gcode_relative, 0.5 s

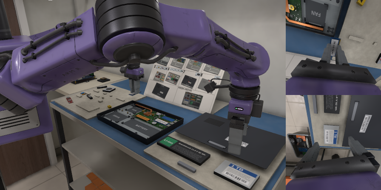R 555 -407 116, 0 0 -100, 87 50 0, 94. L 567 232 69, 0 0 -100, -33 94 0, 20. Base. Camera 94 -742 445, 44 83 -35, 87 -48 -4

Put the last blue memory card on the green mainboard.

T2 G91 G1 X7.0 Y-104.2 Z8.2 A0.1 B0.1 C-36.7 S13.2
